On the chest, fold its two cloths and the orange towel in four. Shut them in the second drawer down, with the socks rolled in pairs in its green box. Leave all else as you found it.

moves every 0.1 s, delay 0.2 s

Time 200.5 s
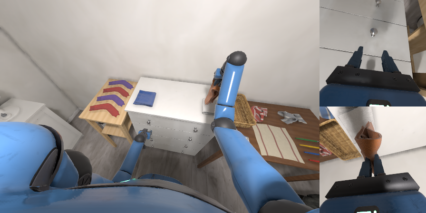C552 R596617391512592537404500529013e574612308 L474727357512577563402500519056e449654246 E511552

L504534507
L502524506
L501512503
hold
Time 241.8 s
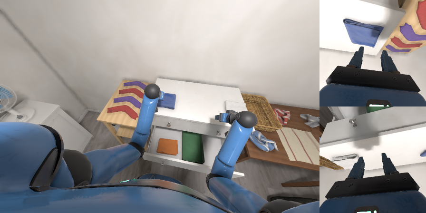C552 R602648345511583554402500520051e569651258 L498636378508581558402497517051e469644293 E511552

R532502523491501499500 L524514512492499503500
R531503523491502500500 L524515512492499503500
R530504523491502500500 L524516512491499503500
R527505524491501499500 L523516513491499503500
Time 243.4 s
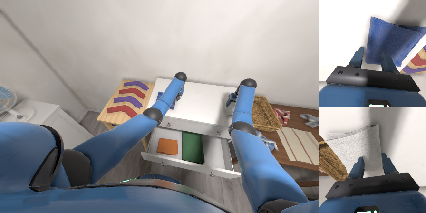C552 R638661378514598511404510525051e593611302 L529661398493598516402490518051e492610321 E511552

hold
hold
hold
L499499499
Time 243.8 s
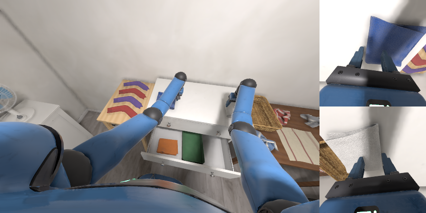C552 R638661378514598511404510525051e592611301 L529661398493599515402490518051e491610321 E511552

hold
hold
hold
R500506499 L499506497
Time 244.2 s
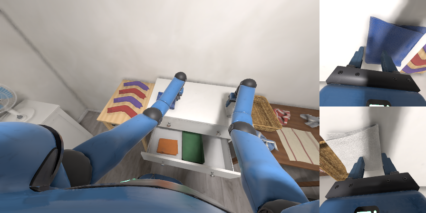C552 R638661378514598511404511525051e593611302 L529661398493599516402490518051e492610321 E511552

R500512498500499500504 L498513495
R500515498 L498515495
R501513498 L499513496
R500508498 L500508498
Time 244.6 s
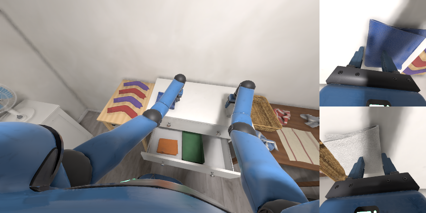C552 R638664378513598511403511524052e592612301 L528665397492599515402490518051e491612320 E511552

L500503499
hold
R500499500
hold
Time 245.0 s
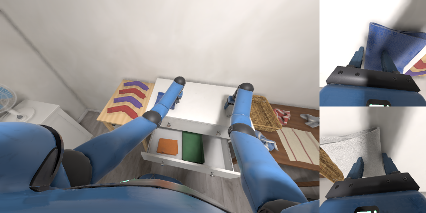C552 R638667378513598511403510524055e592613300 L528668396492598516402490518051e490614319 E511552

hold
R500501500
R500502500 L499501500
R500503500 L499503500
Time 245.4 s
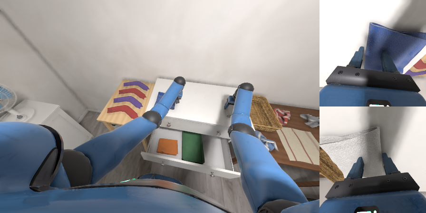C552 R638667378513598511403511524055e592613301 L528668396493598516402490518051e491614319 E511552

R501503500 L500503500
R501503500 L500502500
R500503500 L500502500
hold
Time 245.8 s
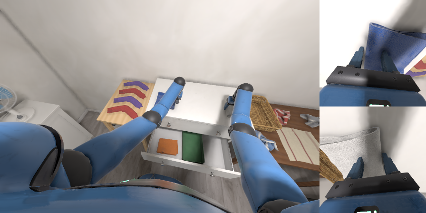C552 R638669378514598511403511524055e593612301 L528669396493598516402490518051e491614319 E511552

R500502500 L500502500
R500502501500500501492 L499502500500500500495
R500502501 L499502501
R501502500
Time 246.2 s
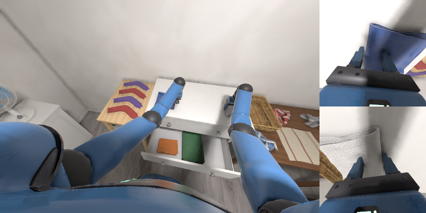C552 R638669378513598511403510524055e593612301 L528669396492598516402489518051e491614319 E511552

R500503500500500500500 L500502500
R499503500500500500503 L501503500
hold
R500503500500500500497 L500503500500500500494
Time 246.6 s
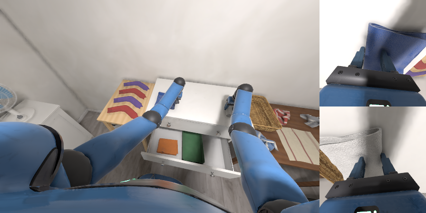C552 R638669378514598511404511524048e593612301 L528669396492598516402489518046e491614319 E511552

R502503500499500499500 L499503501500500501500
R503503500499500499490 L498503501500499502496
R504503500499500499500 L498503501500499502500
R504504499500500498490 L498503501500500502495
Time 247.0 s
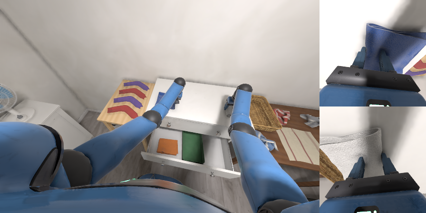C552 R639669378515598511404512524050e593612302 L527669397491598516402488518037e491613319 E511552

R503503499500501498500 L497503501500500502500
R503503500499501498500 L498503500500500502496
R502504500499500498490 L497503501500500502500
R503504500499500498490 L497503501500500502495
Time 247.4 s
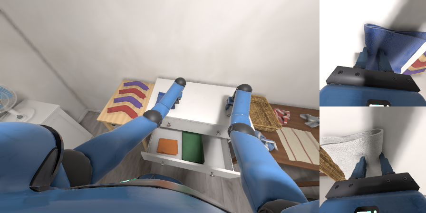C552 R640670378518598510404515525040e592613301 L526669397487598517403484517029e491613320 E511552

R502504500499500499492 L497503501500499502500
R502504499499500499490 L498504500500499502495
R502504499499500499500 L497504500500500502500
R502504499499501498490 L497504500500500503494
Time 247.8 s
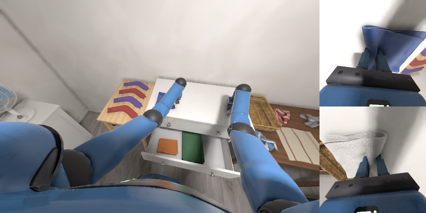C552 R642670378522597510405519525022e592612302 L525669397484597517403481516020e492612320 E511552

R503504499 L497503501500500503500
R502504499499500499492 L498503501500500502492
R503504499499500498492 L497504501500499502492
R502505499499500498493 L497504500500499502493
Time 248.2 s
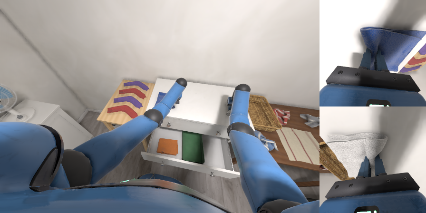C552 R643669378525597509406522525015e592612302 L524669397481596518404478516013e493612320 E511552

R502505499499501500493 L498503500500500501493
R502504499500501500493 L499504500500500501494
R502504499500500500500 L500504501500500501494
L500504501499500500494
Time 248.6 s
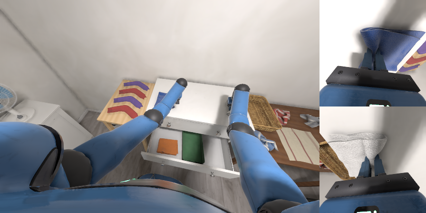C552 R643669378527596508406524525014e592613302 L524669397479596518404476515012e493612320 E511552

hold
R501505500 L500504500500500500500
hold
hold
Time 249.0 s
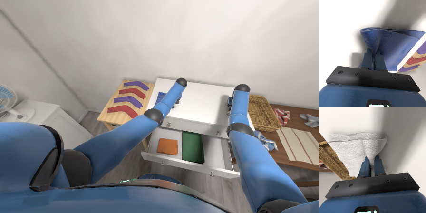C552 R643669378527596508406524525014e591613302 L524669398479596518404476516012e493611320 E511552

R502498500500500501500 L499497501500500499500
R503490500501500501500 L497488502501500498500
R505480500502500501500 L495479503502500497500
R505471500503500501500 L495470503502501496500
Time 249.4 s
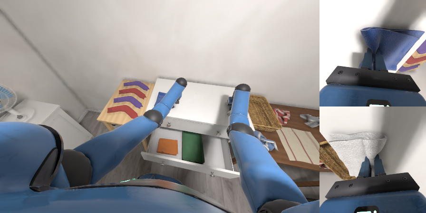C552 R643668377526596509406523525014e591613301 L523667397480596519404477516012e492612319 E511552

R504466499504500501500 L495466502503501495500
R504466498504500501500 L496464502504501494500
R504464498505500502500 L497461501505501492500
R504463498506499502500 L498459500505502491500
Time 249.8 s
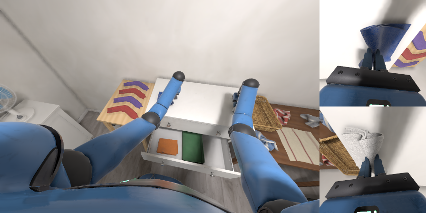C552 R645656377524596514406520526014e593613300 L521654398487596523403483516012e489616318 E511552

R503466498506499502500 L499463499505502491500
R503471497506500502500 L499468499506502491500
R503480494505500500500 L500478496506502492500
R503490490504500498500 L501488492505503492500
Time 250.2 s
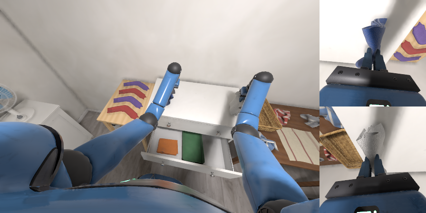C552 R647640376522595522405516527014e595613299 L520637398501595531402495518011e486618318 E511552

R502495482503500496500 L501494484504503491500
R500497474502501495500 L502497475504503491500
R498497466502501495500 L503498467504504492500
R498497461502501494500 L503497462504504492500
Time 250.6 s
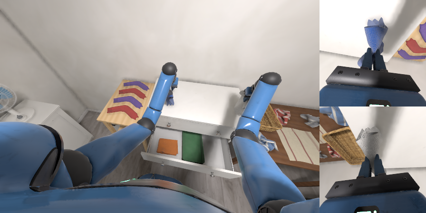C552 R648636370526593528406518528014e595617295 L520632393514591538403506522011e482624314 E511552

R497498459502501494500 L503497460504504491500
R496499459502501494500 L502499460504504491500
R497499462502502495500 L501500462503504493500
R497500464501502495500 L500500464502503494500
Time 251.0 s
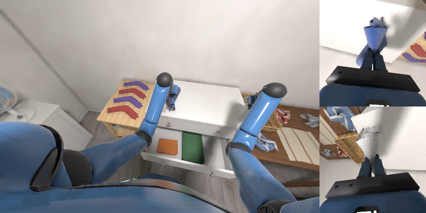C552 R647635353534589531408525530014e591630285 L522631377527586544405516528011e478635303 E511552

R496502463501502495500 L499502464502503495500
R496504462501502496500 L498504463502503496500
R496505462501502496500 L497505463502502496500
R496506464501502496500 L496507464502502496500
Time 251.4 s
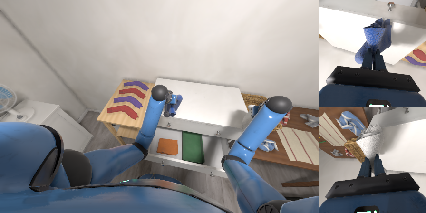C552 R645635336541585532410530533014e587639273 L521632360536581546408522533011e473644291 E511552

R496507469502502496500 L496508469502503496500
R498508474501502496500 L496509475501503496500
R498512481499500499500 L495514482499500499500
R499517487497499503500 L493518488497498503500
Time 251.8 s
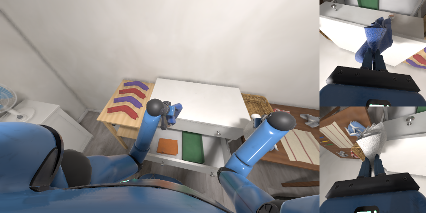C552 R643638322546582534413534535014e581647262 L520635346541578547410526537011e467650278 E511552

R499523489495499505500 L491524491495498506500
R499528490494499506500 L488531493494497507500
R498532491495498506500 L485535494494497507500
R497533492495498506500 L484537496494497507500
